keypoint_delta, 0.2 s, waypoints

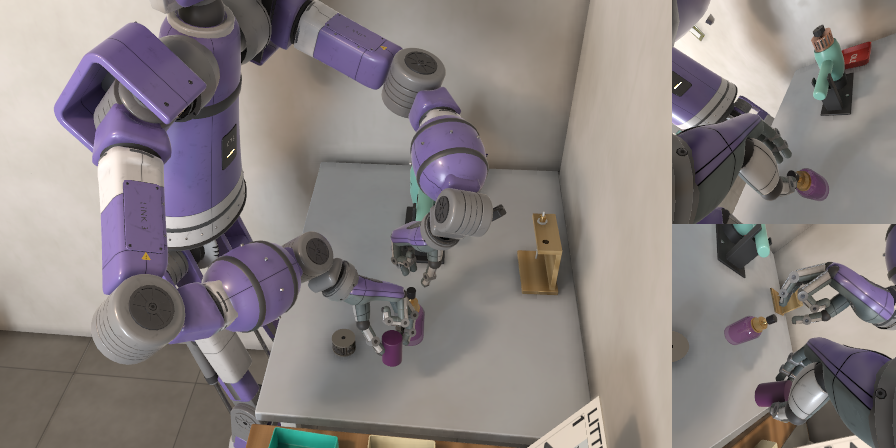R 44 943 812, 25 87 -42, 85 0 52, 28, tips 15 23 124, 24 66 125, 6 65 126, -10 43 56. L 96 914 939, -4 100 -7, 60 -4 -80, 27, tips 15 -26 124, 24 -67 125, 6 -68 125, -10 -42 62. Base. Camera 1075, -3 65 76, 100 5 0

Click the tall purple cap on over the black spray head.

R500500501512500508488500493t501512497i499493498m500495497r500499500 L505471529539491485521505479t500500500i500500500m500500500r500501503 B499500500
